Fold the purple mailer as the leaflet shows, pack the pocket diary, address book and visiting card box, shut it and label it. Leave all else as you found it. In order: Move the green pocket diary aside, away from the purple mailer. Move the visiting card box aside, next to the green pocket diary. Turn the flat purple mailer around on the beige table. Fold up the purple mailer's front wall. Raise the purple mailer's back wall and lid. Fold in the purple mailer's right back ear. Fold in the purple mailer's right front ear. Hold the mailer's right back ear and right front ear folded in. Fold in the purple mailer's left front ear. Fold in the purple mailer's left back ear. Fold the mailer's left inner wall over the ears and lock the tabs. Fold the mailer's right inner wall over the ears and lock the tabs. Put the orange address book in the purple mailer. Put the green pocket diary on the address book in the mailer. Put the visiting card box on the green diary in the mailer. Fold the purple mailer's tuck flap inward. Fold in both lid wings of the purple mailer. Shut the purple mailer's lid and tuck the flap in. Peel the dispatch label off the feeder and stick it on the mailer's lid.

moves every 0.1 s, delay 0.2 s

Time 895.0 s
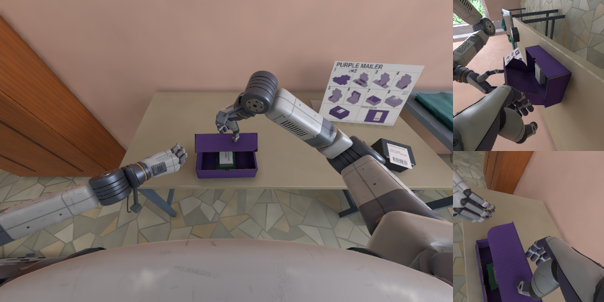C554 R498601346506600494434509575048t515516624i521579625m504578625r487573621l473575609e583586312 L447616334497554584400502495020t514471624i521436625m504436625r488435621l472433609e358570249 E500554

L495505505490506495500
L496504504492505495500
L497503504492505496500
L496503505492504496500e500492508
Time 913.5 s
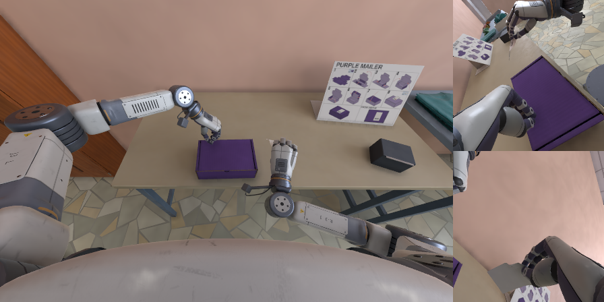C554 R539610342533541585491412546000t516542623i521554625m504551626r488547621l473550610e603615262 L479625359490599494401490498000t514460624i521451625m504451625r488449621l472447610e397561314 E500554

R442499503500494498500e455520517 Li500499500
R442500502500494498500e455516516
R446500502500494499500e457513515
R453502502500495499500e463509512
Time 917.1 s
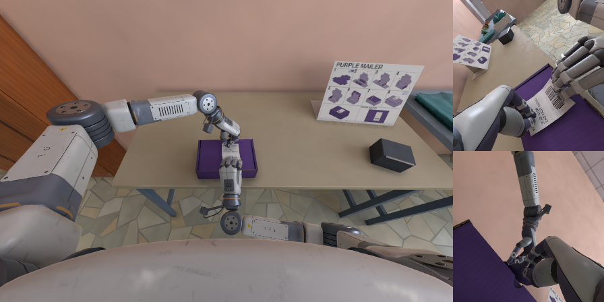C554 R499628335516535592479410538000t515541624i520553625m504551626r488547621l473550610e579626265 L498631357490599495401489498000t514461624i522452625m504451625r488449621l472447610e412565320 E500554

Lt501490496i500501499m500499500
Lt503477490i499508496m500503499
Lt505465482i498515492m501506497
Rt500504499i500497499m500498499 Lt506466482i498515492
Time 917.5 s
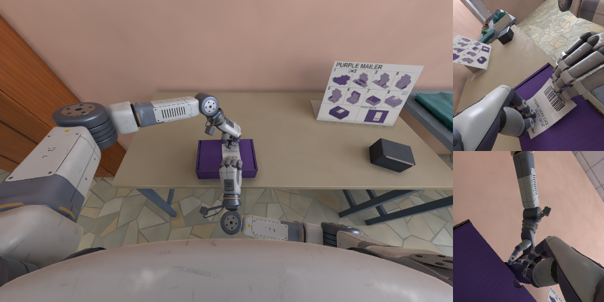C554 R499628335516535592479410538000t515541624i520553625m504551626r488547621l473550610e579626266 L499632358490599495401490498000t514460624i522453625m504453624r488449621l472447610e412565321 E500554

Rt499500500i500499500m500499500
Rt500498500i500502500m500502500r500502500l500502500 Lm500507496
Rt500496500i500505500m500505500r500505500l500505500 Lt506469483i499517491
Rt500492500i500508500m500511500r500513500l499516501 Li499518491
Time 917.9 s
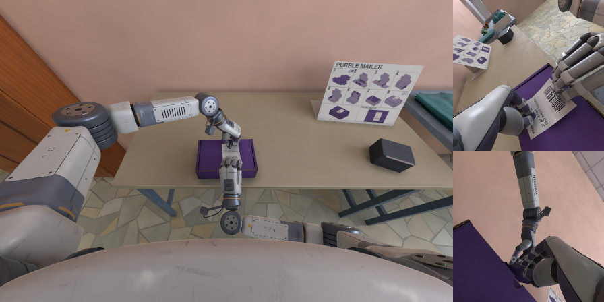C554 R499628335516535592479410538000t515540624i521553625m504551626r488547621l473550610e579626266 L499631358490599495401490498000t513456623i520451625m505451624r488449621l472447610e412565321 E500554

Rt500491500i500506500m500509500l499514500 Lt506469483
Rt499491500r500509501l499508500
Rt499493500l500501499 Li498517491m499508496
Ri500501501r499502501 Lt504478488i498512494m499506497
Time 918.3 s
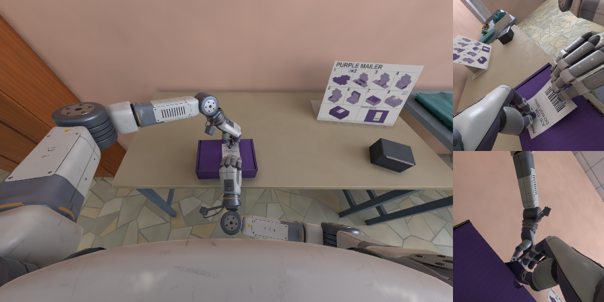C554 R499628335516535592479410538013t516532624i521561625m504561626r488559621l472564610e579626266 L499631358490599495401490498000t514454622i522451625m505451624r488449621l472447610e412565321 E500554

Lt503486493i500508497m499503499
Rt498499501 Lt502495497i501503499m500501500
Rt497499501 Lt501503500i501498501m499498502
R500500499t497500501 Lt500502500
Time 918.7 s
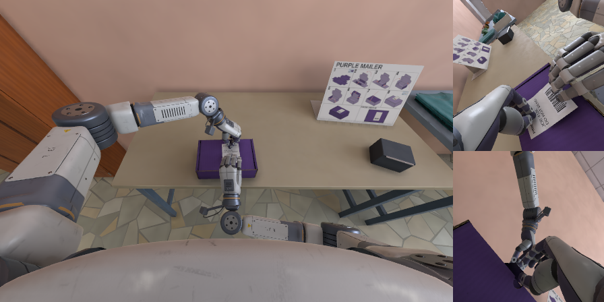C554 R499628335516535592479410538018t516529624i521562626m504562626r487561622l472564609e579626266 L499631358490599495401490498000t513455622i523452625m503451624r488449621l472447610e412565321 E500554

R500500499 Li500497501
R500499498t497501500
R500499497t498501500 Lt500499499
R500499497t499502500
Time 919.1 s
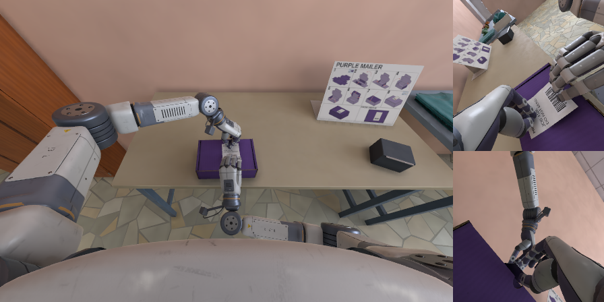C554 R499628335516535592479410538018t515529625i521562626m504562626r487561622l472564609e579627265 L499631358490599495401490498000t513458622i522452625m503451624r488449621l472447610e412565321 E500554

Rt499503499
hold
Rt501502500
Rt501501500 Lm500498501
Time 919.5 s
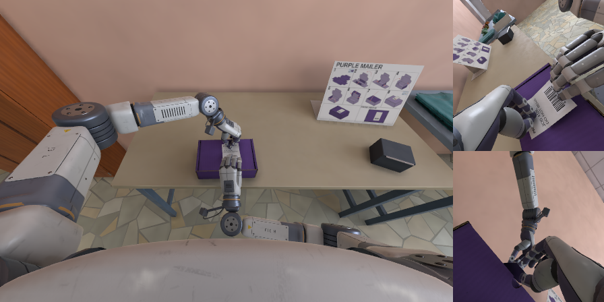C554 R499627334516535592479410538016t514531625i521562626m504562626r487561622l472564609e579627265 L499631358490599495401490498000t513459622i522452625m503451624r488449621l472447610e412565321 E500554

hold
R499500499
R499498496t501500500
R498496493
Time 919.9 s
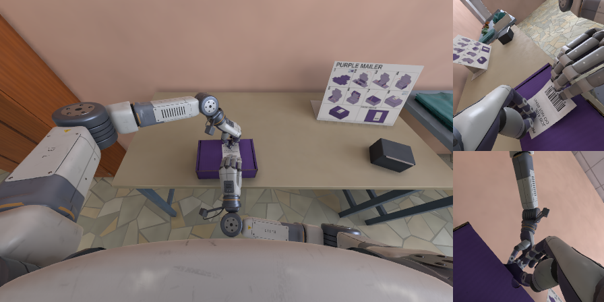C554 R499627334516535592479410538015t514532624i521562626m504562626r487561622l472564609e579627265 L499631358490599495401490498000t513459622i522452625m503451624r488449621l472447610e412565321 E500554

R498495491
R498493490
R498489487
R498489489
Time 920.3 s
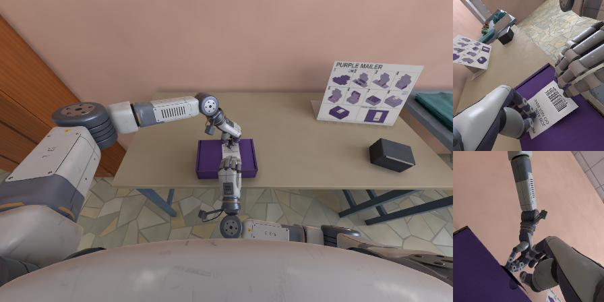C554 R498626331516535592479410538015t515532625i521562626m504562626r487561622l472564609e578627263 L499631358490599495401490498000t513459622i522452625m503451624r488449621l472447610e412565321 E500554

R499494494
Lm500499501
R500500501
hold
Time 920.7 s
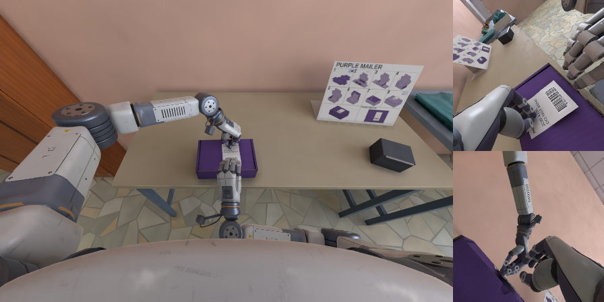C554 R497622327516535592479410538015t515532625i521562626m504562626r487561622l472564609e578628262 L499631358490599495401490498000t513459622i522452625m503451624r488449621l472447610e412565321 E500554

R502499501
R512495501
R525490501e525489501
R539486502
R550485503
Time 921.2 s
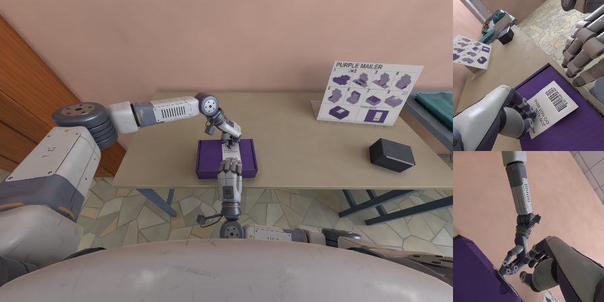C554 R500621327516535592479410538015t515532625i521562626m504562626r487561622l472564609e583626262 L499631358490599495401490498000t513459622i522451625m503451624r488449621l472447610e412565321 E500554

R556486505
R557488507e555465494 L498506499
R557490510e552460496 L498505492
R554493513 L498505485
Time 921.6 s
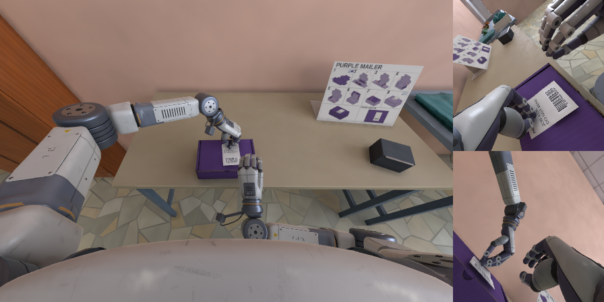C554 R520615328516535592479410538015t515532625i521562626m504562626r487561622l472564609e603615260 L499632358490599495401490498000t513459622i522452625m503451624r488449621l472447610e412565321 E500554

R544495512 L499505479
R533497509 L499505478m500499501
R519498505 L499505477
L499506478i501497501e492499497
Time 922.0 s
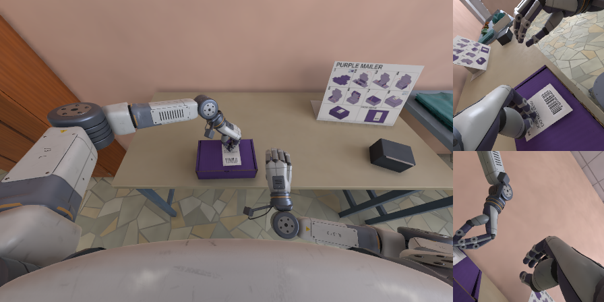C554 R539613332515535592479410538015t515532625i521562626m504562626r487561622l472564609e618601257 L499632352490599496401490498000t513459622i522452625m503451624r488449621l472447610e409564319 E500554

L499506477e494498498
L500505478e494497498
L500505478
R500501500 L499504480
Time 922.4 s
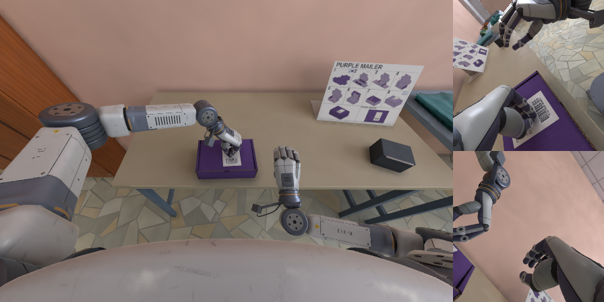C554 R542612333516535592479410538015t515532625i521562626m504562626r487561622l472564609e619600257 L499632344490599496401490498000t513459622i522452625m504452624r488449621l472447610e406563319 E500554

L499504486
hold
L499504497i500498501
hold
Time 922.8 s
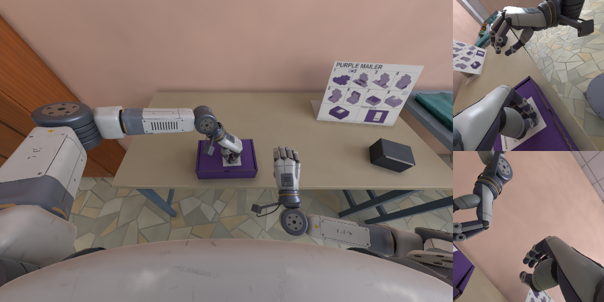C554 R542612333516535592479410538015t515532625i521562626m504562626r487561622l472564609e619600257 L499632338490599496401490498000t513459622i522452625m504452624r488449621l472447610e405563318 E500554

hold
Rt500489500i500511500m500511500r500512500l500510500 L499493498t500502501i502494502m500496502r499497501l499497501
Rt500477500i500523500m500521500r501519500l500521500 L498482498t500516502i502481504m499483503r499486502l498485503
Rt500476500i500523500r500524500l500524500 L490471500t500532502i501466502m499471503r499468501l498473502
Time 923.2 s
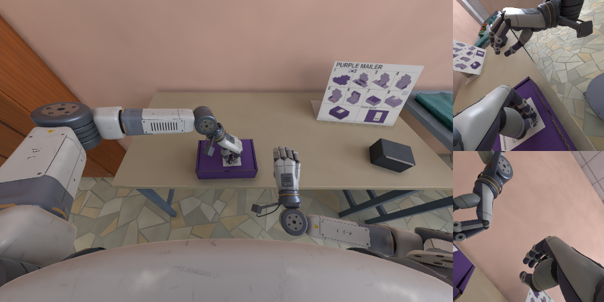C554 R542612333516535592479410538015t515532625i521562626m504562626r487562622l472564609e619600257 L499632338490599495401490498000t513459622i522452625m503451624r488449621l472447610e404563318 E500554

Ri500516499m500516499 L478469500t501533501i499470500m501471500r500467499l500473499
Rr500509499l501506499 L465473500i499476497m501482498r501477498l501483498e469483485
Rl501501499 L457480501i498492497m501487498l503491498
Rt500499500 L452486502500499500500i499494498l501493498
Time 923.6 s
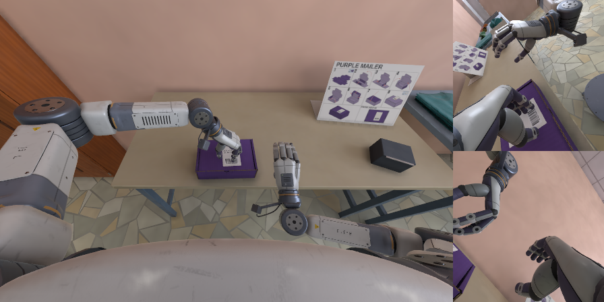C554 R542612333516535592479410538063t515507625i521587626m504585625r487587622l472589609e619600257 L494621338490599495401490498054t513490625i523420629m503421627r487417622l471419612e397557315 E500554

L450490503500498499500t501500500l501494498
Rl499503499 L450493503501497498500
L450495503501496498500e465496467
L450496504501494497500i499500499
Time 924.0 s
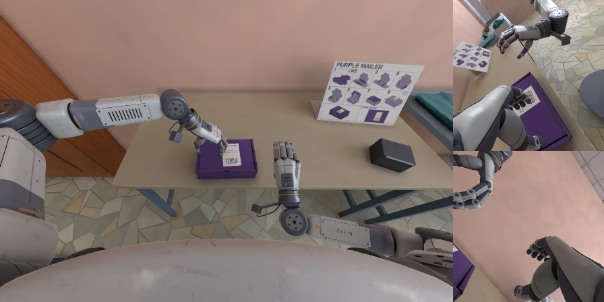C554 R542612333516535592479410538067t515506625i521588625m504588625r488588621l474587610e619600257 L475616339491600496400491496068t514495624i522412626m504412626r488412621l473412610e382555304 E500554

L451496505502493497500
L451498505502493496500
L452498505503493496500
L460499505502494497500
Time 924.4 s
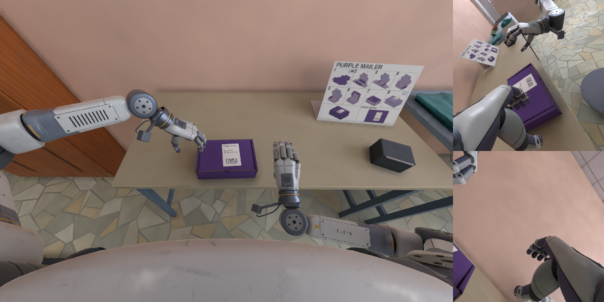C554 R542612333516535592479410538067t515506625i521588625m504588625r488588621l473587610e619600257 L456614340495600498401495488068t515495624i521412625m504412626r488412621l473412609e369555289 E500554

L470499504501495498500
L484500502
L494500501
hold
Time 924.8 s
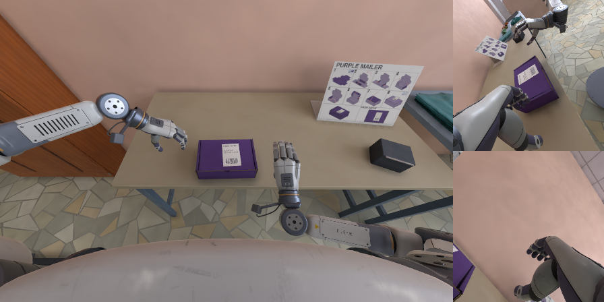C554 R542612333516535592479410538067t515506625i521588625m504588625r488588621l473587610e619600257 L441614342500600500402500480068t515495624i521412625m504412626r488412621l473412609e364555279 E500554

hold
L500500500501500500500
hold
hold
hold
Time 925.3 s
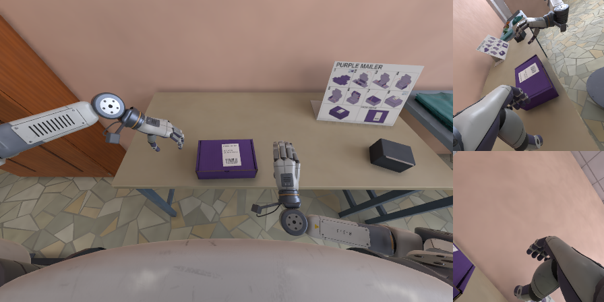C554 R542612333516535592479410538067t515506625i521588625m504588625r488588621l473587610e619600257 L441614342500600500402500480068t515495624i521412625m504412626r488412621l473412609e363555279 E500554

hold
hold
hold
hold
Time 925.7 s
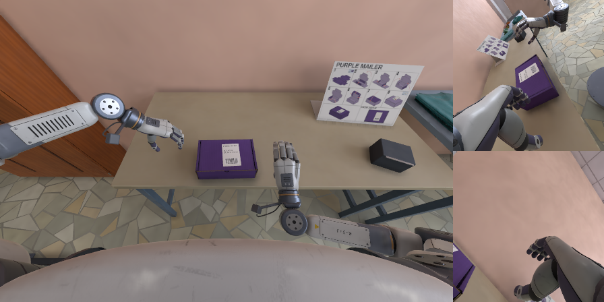C554 R542612333516535592479410538067t515506625i521588625m504588625r488588621l473587610e619600257 L440614342500600501402500480068t515495624i521412625m504412626r488412621l473412609e363555279 E500554

hold
hold
hold
hold
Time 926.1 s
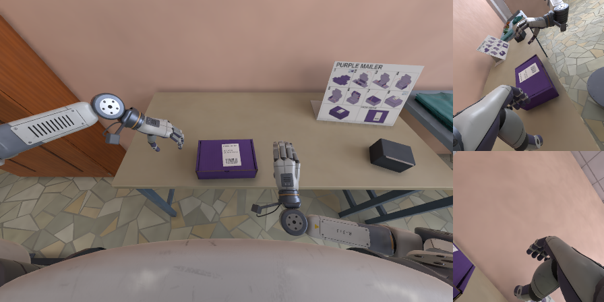C554 R542612333516535592479410538067t515506625i521588625m504588625r488588621l473587610e619600257 L441614342500600501402500480068t515495624i521412625m504412626r488412621l473412609e363555279 E500554

done
